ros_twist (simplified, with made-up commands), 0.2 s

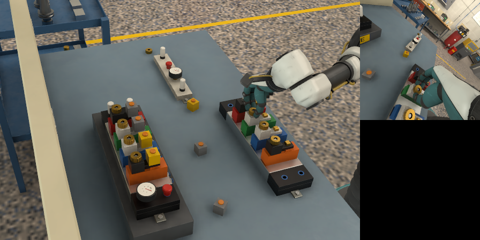R 606 -286 113, 0 0 -100, -37 -93 0, 19, tips 16 30 124, 24 64 125, 6 64 125, -10 43 56, -22 42 51. Base. Camera 1391 294 858, -51 -57 -64, -76 65 3

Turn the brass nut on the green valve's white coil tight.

twist: {linear: {x: -0.005, y: -0.005, z: 0.002}, angular: {x: 0.01, y: 0.00, z: 1.12}}
gripper: {position: 0.026}
thumb: {thumb_x: -0.002, thumb_y: -0.018, thumb_z: 0.001}
index: {index_x: 0.002, index_y: 0.020, index_z: 0.001}
middle: {middle_x: 0.000, middle_y: 0.023, middle_z: 0.001}
ring: {ring_x: 0.000, ring_y: 0.000, ring_z: 0.000}
little: {little_x: 0.000, little_y: 0.000, little_z: 0.000}
cmd_vel: {linear: {x: 0.000, y: 0.000}, angular: {z: 0.00}}
